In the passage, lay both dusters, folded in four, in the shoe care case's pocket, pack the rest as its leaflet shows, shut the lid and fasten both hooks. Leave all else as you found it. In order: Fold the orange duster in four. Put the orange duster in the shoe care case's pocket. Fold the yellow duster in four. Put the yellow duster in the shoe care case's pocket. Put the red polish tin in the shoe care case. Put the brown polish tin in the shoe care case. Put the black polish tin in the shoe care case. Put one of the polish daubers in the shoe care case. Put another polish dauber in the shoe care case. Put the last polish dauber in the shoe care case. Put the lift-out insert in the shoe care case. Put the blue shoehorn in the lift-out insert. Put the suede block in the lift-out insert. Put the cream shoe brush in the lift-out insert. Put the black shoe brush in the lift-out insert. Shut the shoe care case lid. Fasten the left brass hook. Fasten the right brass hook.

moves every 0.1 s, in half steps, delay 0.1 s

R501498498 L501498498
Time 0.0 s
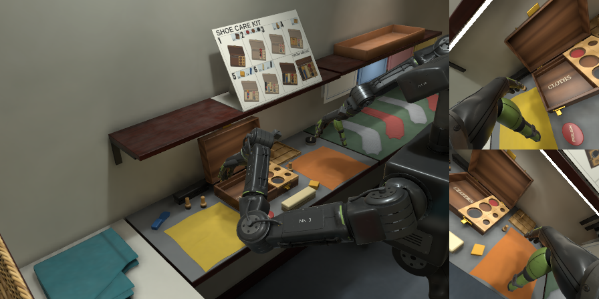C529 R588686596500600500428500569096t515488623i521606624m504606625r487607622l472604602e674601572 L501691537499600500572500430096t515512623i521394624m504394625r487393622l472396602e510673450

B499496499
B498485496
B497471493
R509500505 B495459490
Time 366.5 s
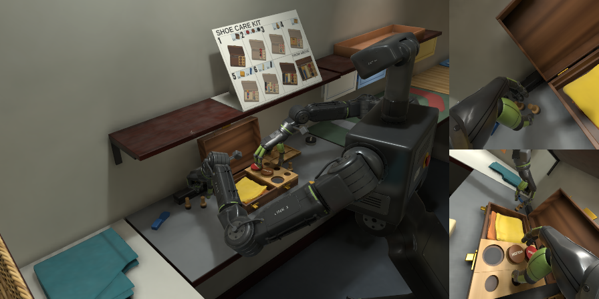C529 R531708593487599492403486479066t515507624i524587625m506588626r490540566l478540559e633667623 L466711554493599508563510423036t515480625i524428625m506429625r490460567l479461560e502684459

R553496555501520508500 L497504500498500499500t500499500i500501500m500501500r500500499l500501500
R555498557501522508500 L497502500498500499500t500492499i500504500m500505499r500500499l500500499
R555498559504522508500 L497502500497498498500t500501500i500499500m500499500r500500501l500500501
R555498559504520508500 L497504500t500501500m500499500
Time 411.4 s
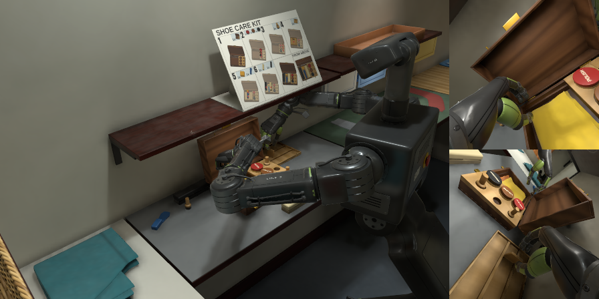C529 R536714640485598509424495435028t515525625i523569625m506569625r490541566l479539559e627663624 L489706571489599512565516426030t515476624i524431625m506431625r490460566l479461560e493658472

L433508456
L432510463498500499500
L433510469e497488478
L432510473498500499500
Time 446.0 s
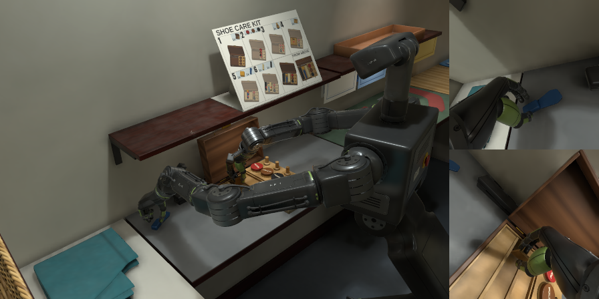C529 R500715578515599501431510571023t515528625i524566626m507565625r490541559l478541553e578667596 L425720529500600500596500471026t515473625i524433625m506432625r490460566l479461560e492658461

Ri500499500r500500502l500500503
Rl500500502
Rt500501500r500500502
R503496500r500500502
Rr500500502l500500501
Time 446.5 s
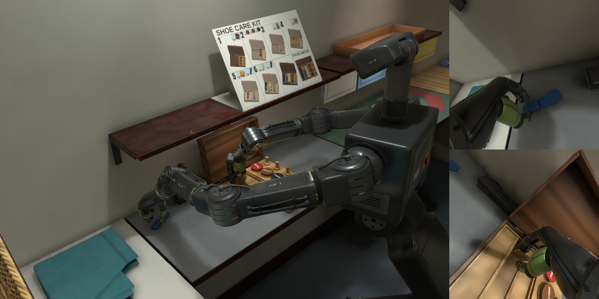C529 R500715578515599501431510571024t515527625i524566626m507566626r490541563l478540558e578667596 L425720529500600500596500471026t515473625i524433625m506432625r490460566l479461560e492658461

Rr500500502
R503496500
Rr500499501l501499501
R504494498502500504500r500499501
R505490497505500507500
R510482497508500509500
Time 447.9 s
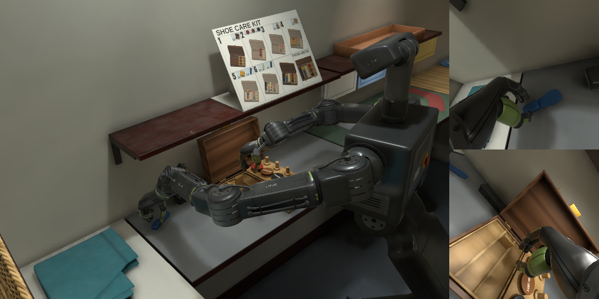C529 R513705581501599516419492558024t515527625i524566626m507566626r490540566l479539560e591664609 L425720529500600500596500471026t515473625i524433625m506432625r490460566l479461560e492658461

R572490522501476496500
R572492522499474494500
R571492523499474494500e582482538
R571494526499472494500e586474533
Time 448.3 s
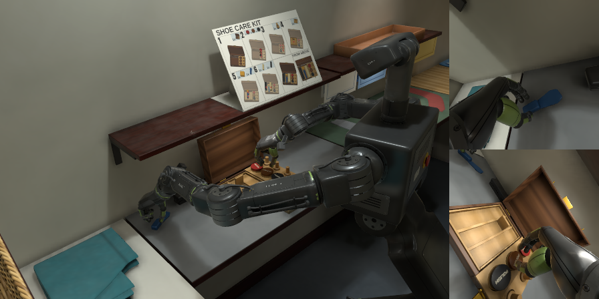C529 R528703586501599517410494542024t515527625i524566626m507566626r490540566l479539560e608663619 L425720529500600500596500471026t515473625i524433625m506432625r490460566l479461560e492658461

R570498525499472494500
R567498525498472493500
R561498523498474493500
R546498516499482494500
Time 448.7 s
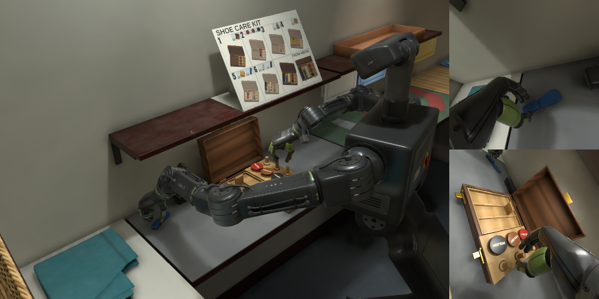C529 R543702591502599517402498522024t515527625i524566626m507566626r490540566l479539560e628658625 L425720530500600500596500471026t515473625i524433625m506432625r490460566l479461560e492658461

R528498510500488497500
R512498504
hold
hold
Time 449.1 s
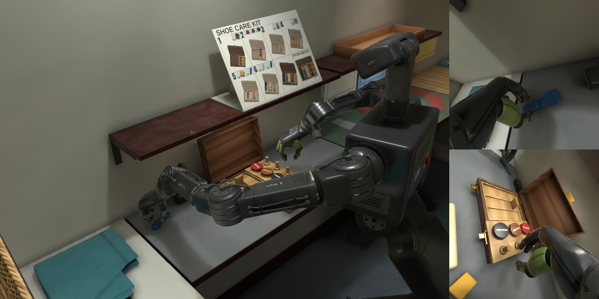C529 R550702594502599517401500512024t515527625i524566626m507566626r490540566l479539560e637656626 L425720530500600500596500471026t515473625i524433625m506432625r490460566l479461560e492658461

R503498500
hold
Lt500505500i500495500m500495501
R501498498 L503498500
hold
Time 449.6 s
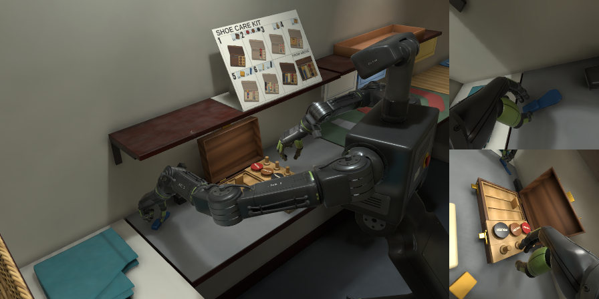C529 R550702594502599517401500512024t515527625i524566626m507566626r490540566l479539560e638656626 L425720530500600500596500471028t515474625i524431625m506431625r490460566l479461560e492658461

Lm500499500
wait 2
L502498501
L503498502
L503500502
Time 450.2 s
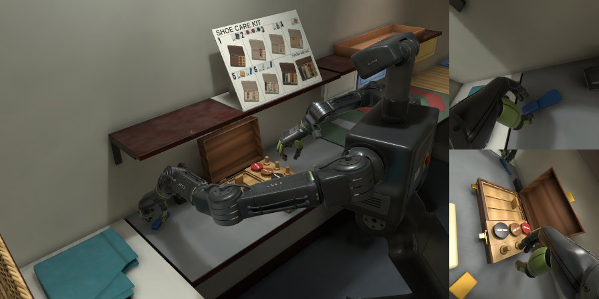C529 R550702594502599517401500512024t515527625i524566626m507566626r490540566l479539560e637656626 L425720530500600500596500471035t515478625i524428625m506428626r490460566l479461560e492658461

L505502504
L503506505
L503508505
L502510504
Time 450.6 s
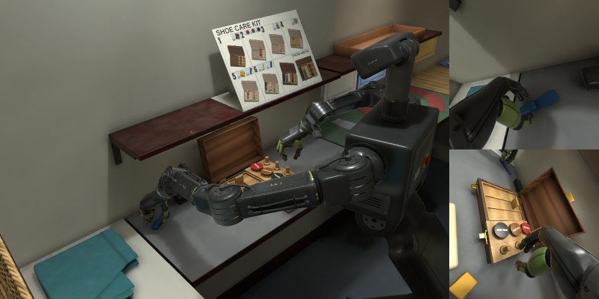C529 R550702594502599517401500512024t515527625i524566626m507566626r490540566l479539560e637656626 L425722531500600500596500471035t515478625i524428625m506428626r490460566l479461560e492658462

L503512502
L503510502
L503506502
hold
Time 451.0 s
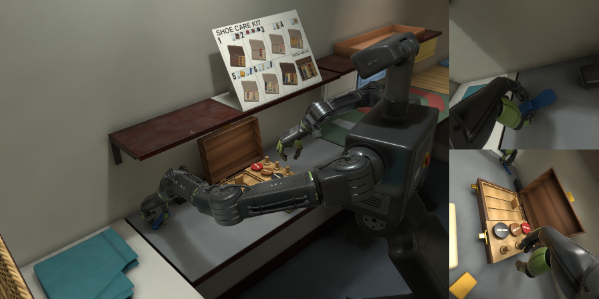C529 R550702594502599517401500512024t515527625i524566626m507566626r490540566l479539560e637656626 L425724532500600500596500471035t515478625i524428625m506428626r490460566l479461560e492660463

hold
L501498498
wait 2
Lt500494500i500505500m500506500
L502498497
L504498495t500494500i500505500m500506500
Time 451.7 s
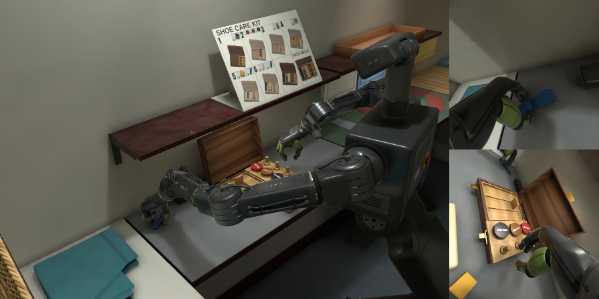C529 R550702594502599517401500512024t515527625i524566626m507566626r490540566l479539560e637656626 L425725532500600500596500471033t515477625i524429625m506429626r490460566l479461560e492660464

Lt500495500i500505500m500506500
Lt500495500i500505500m500506500
Lt500500499i500505500m500501499
Lt500496499i500501500m500503499
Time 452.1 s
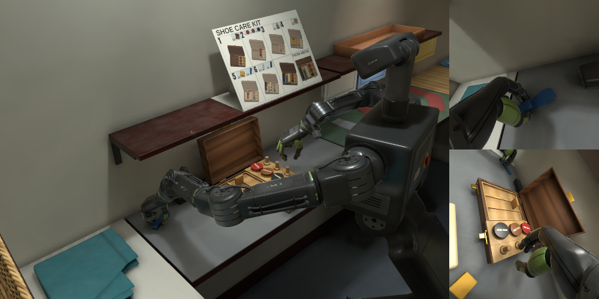C529 R550702594502599517401500512024t515527625i524566626m507566626r490540566l479539560e637656626 L426725532500600500596500471021t515472625i524435626m506435626r490460566l479461560e492660463

Lt501489497i499503499m500505498r500500499l500500498
Lt501483495i499505498m500507497r500500497
Lt501483495i499506498m500508497l501500497
Lr500500497
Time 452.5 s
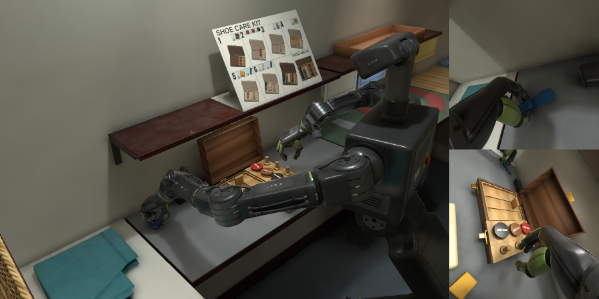C529 R550702594502599517401500512024t515527625i524566626m507566626r490540566l479539560e637656626 L426725532500600500596500471019t515471624i524436625m506436626r490460564l479461558e492660463

Lt501485496i499507498r500500497l501499497
hold
Lr500500497l500500498
Ll500500498
L501494498r500499497l500500498
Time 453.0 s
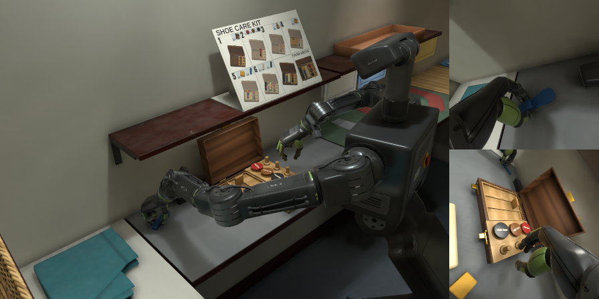C529 R550702594502599517401500512024t515527625i524566626m507566626r490540566l479539560e637656626 L426725532500600500596500471019t515470624i524436625m507436626r490460560l479460555e492660463

L501492498
L501490498l500499498
L504486498
L507480498500498500500r500499499
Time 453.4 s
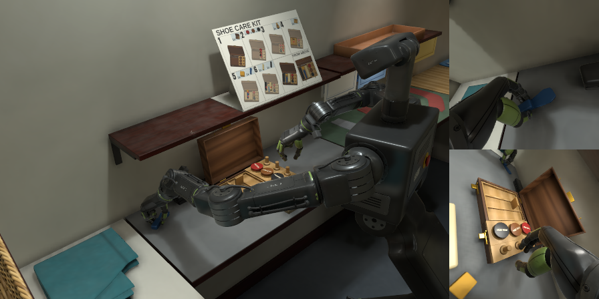C529 R550702594502599517401500512024t515527625i524566626m507566626r490540566l479539560e637656626 L426724532500600500596500471019t515470624i524436625m507436626r490459557l479460552e492660463

L512476497500496500500
L519472495500494500500
L525466492500490500500r499499499l500499499
L532464489500488500500e497478478
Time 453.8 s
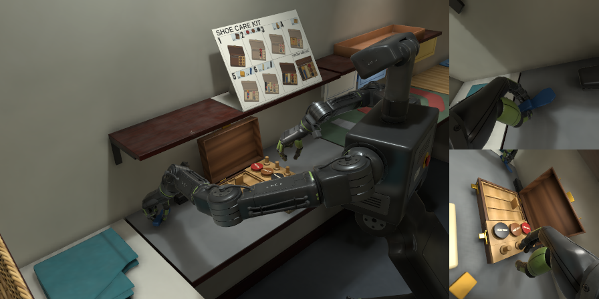C529 R550702594502599517401500512024t515527625i524566626m507566626r490540566l479539560e637656626 L428720531500600500596500473019t515470624i524436625m507436626r490458557l478459551e492658460

L539466490500486500500
L546472488500482500500
L551478487500480500500
L555482485500478500500
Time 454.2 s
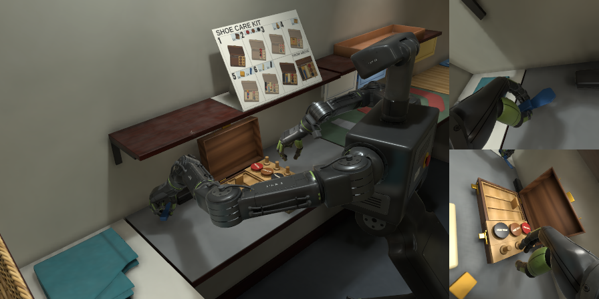C529 R550702594502599517401500512024t515527625i524566626m507566626r490540566l479539560e637656626 L436713529500600500599500484019t515470624i524436625m507436626r490458556l478458551e491654455

L557486484498476499500
L561490485500474497500
L562490483500474497500
L561492482498474499500e500496497
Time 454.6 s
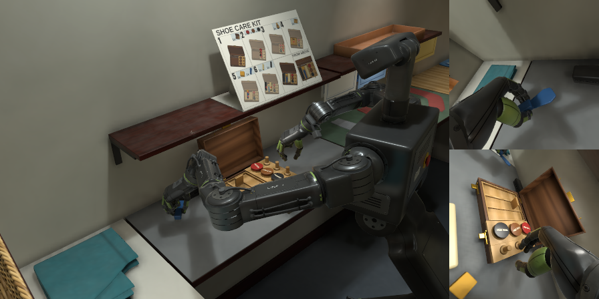C529 R550702594502599517401500512024t515527625i524566626m507566626r490540566l479539560e637656626 L448710525500600501600500503019t515470624i524436625m507436626r490458556l478458551e492654452

L559492483500476500500
L552492486498478499500
L546492488498482499500
L532496492498488499500
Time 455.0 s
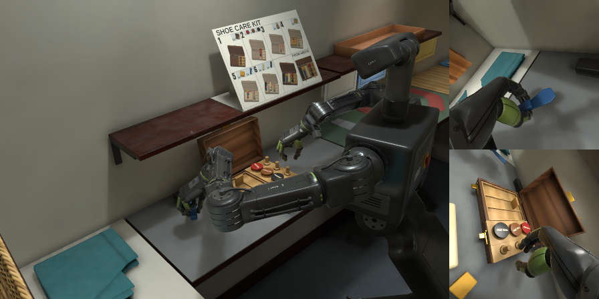C529 R550702594502599517401500512024t515527625i524566626m507566626r490540566l479539560e637656626 L461708522499600500598501521019t515470624i524436625m507436626r490458556l478458551e492654451

L521498493498492499500
L511498496
hold
hold
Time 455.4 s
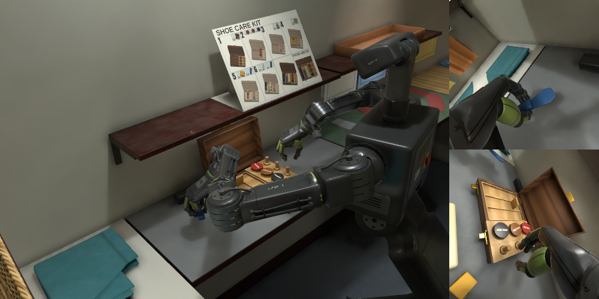C529 R550702594502599517401500512024t515527625i524566626m507566626r490540566l479539560e637656626 L465708520499600500596501527019t515470624i524436625m507436626r490458556l478458551e492654451

B499501499
B496508489
B490520472
B483532456
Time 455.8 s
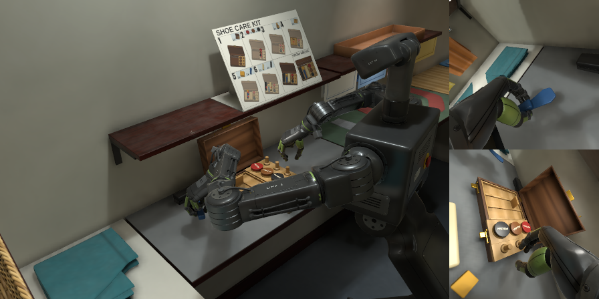C529 R552703594503599516401500514024t515527625i524566626m507566626r490540566l479539560e639656624 L466708522500600499597500525019t515470624i524436625m507436626r490458556l478458551e491654451

B479540446
L500498490503500500500 B479542444
B481537450
L499500507 B486527464
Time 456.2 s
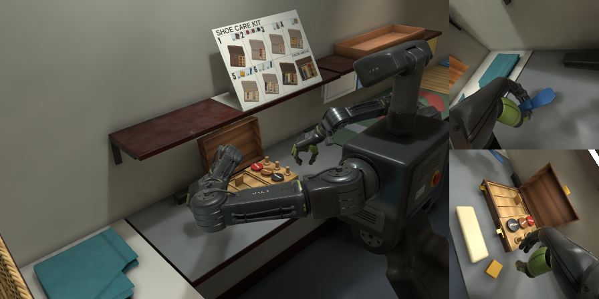C529 R564701581505598517404500530024t515527625i524566626m507566626r490540566l479539560e654656601 L467708524500600501600500509019t515470624i524436625m507436626r490458556l478458551e482654452

B494513483
hold
hold
hold
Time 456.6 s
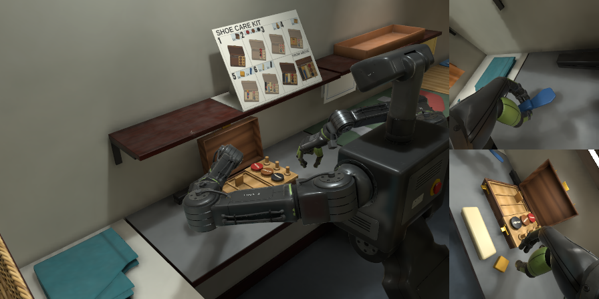C529 R567702579506599516406500534024t515527625i524566626m507566626r490540566l479539560e660656589 L468708527500600500600500504019t515470624i524436625m507436626r490458556l478458551e477654454

hold
hold
hold
hold
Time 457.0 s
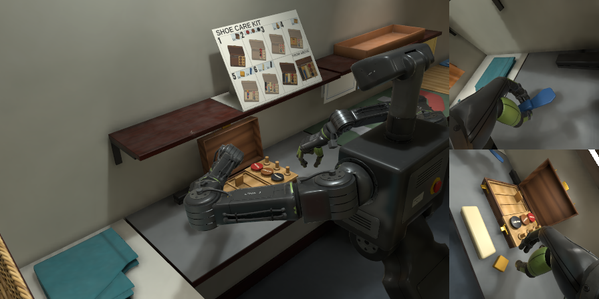C529 R567702578506599516406500534024t515527625i524566626m507566626r490540566l479539560e659656590 L468708526500600500600500504019t515470624i524436625m507436626r490458556l478458551e478654453

hold
hold
R501502498t500497500i500503500m500503500
R504506498t500487500i500513500m500513500
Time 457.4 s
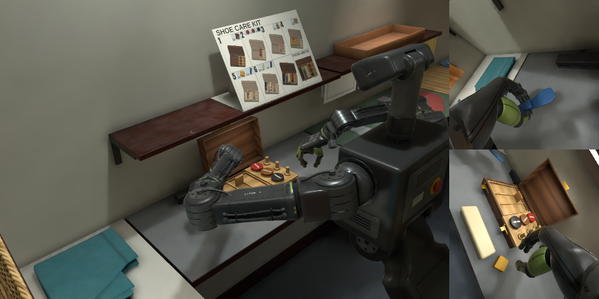C529 R567702579506599516406500534024t515527625i524566626m507566626r490540566l479539560e659656590 L468708527500600500600500504019t515470624i524436625m507436626r490458556l478458551e478654453

R505514497
R507520498499500502500
R508524499
R508528499497500500500
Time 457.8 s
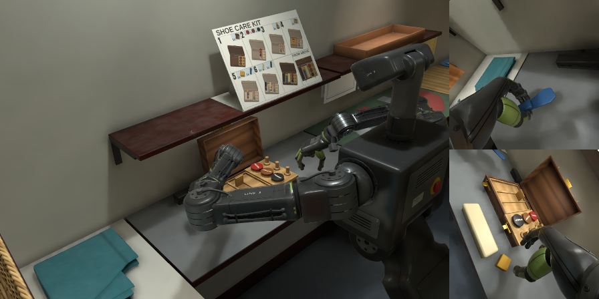C529 R568706579506599515406500534048t515515625i524579626m507579626r490540566l479539560e660657589 L468708527500600500600500504019t515470624i524436625m507436626r490458556l478458551e478654453

R507528498
R507528498499500502500
R508528499
R508528499499502502500
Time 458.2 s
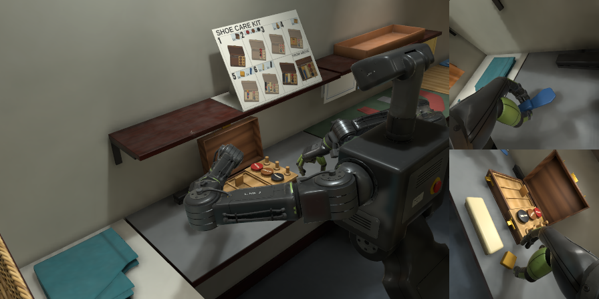C529 R569713578505599514406500534049t515515625i524579626m507579626r490540566l479539560e663660588 L468708527500600500600500504019t515470624i524436625m507436626r490458556l478458551e478654453

R508526499
R507522498499500502500
R505516497
R504510498
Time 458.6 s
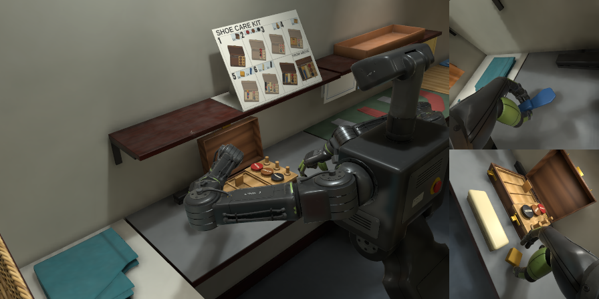C529 R571719578505599513406500535049t515515625i524579626m507579626r490540566l479539560e665662587 L468708527500600500600500504019t515470624i524436625m507436626r490458556l478458551e478654453

hold
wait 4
R500498497
R498498496
hold
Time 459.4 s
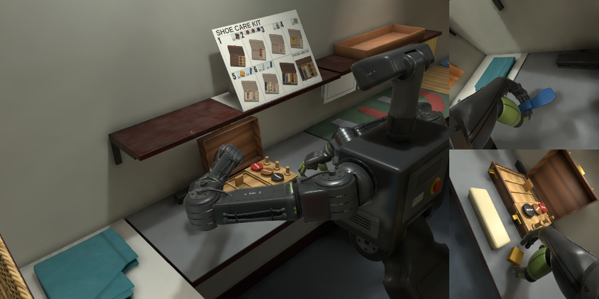C529 R571720578504599513406500535049t515515625i524579626m507579626r490540566l479539560e665663586 L468708527500600500600500504019t515470624i524436625m507436626r490458556l478458551e478654453

hold
hold
R500500500497500500500 Lt502486496m499509497r500499500
R502504501494500501500
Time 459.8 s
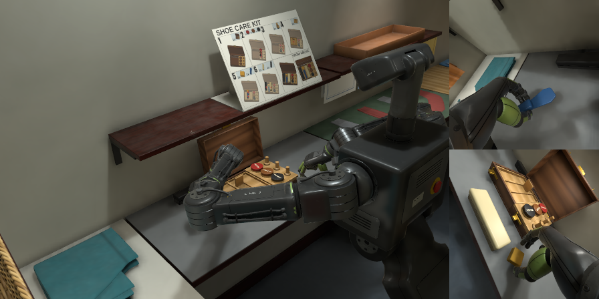C529 R571720578504599513406500535049t515515625i524579626m507579626r490540566l479539560e665663586 L468708527500600500600500504019t515470624i524436625m507436626r490458556l478458551e478654453

R503508502493498502500
R503510502492498504500
R503512500
R503512500496500502500
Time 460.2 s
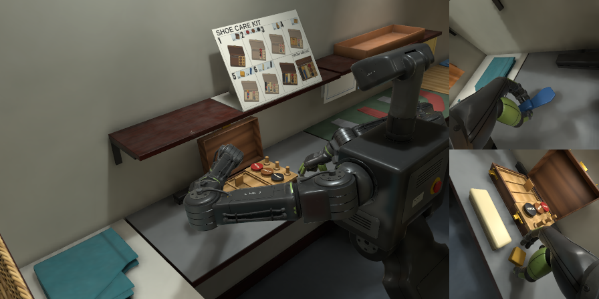C529 R571722578503600507406500534049t515515625i524579626m507579626r490540566l479539560e666663586 L468708527500600500600500504019t516470624i524436625m506436626r490457556l478458551e478654453

R501512498
R501510498
R500508497
R501504498
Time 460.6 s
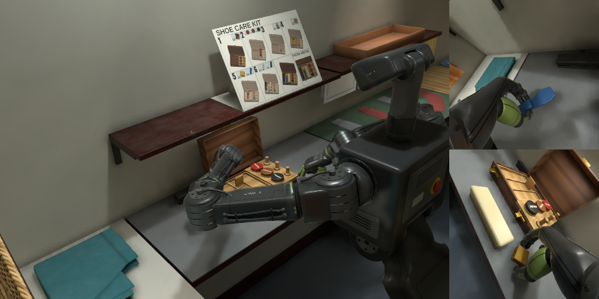C529 R571725578502600506406500534049t515515625i524579626m507579626r490540566l479539560e667664585 L468708527500600500600500504019t516470624i524436625m506436626r490457556l478458551e478654453

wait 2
R500498500 Lt500486496m499507497
hold
Rt500506500i500495500m500494500
hold
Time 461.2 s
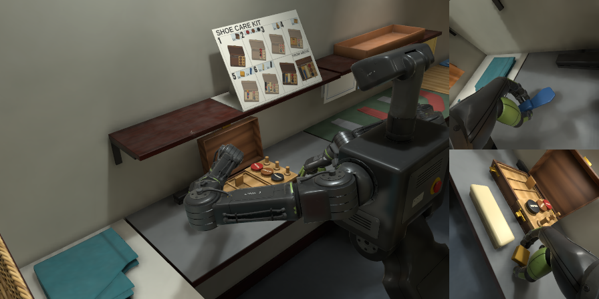C529 R571726578502600506406500534049t515515625i524579626m507579626r490540566l479539560e667664585 L468708527500600500600500504019t516470624i524436625m505436626r490457556l478458551e478654453

Rt500506500i500494500m500494500
Rt500505500i500494500m500494500
Rt500505500i500494500m500494500
Rt500505500i500494500m500493500
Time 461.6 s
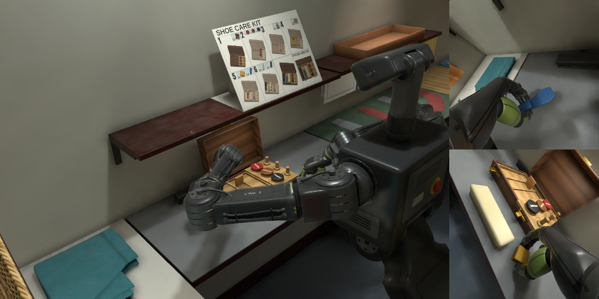C529 R571725578502600506406500534034t515522625i524571626m507571626r490540566l479539560e667664585 L468708527500600500600500504019t516470624i524436625m505436626r490457556l478458551e478654453

Rt500503499i500498499m500497498
Rt500508498i499497499m499496498r500500498l500501498
R502498497t501511498i499497499r500500497l501500497
Rr500500497l501500497 Lt499486496
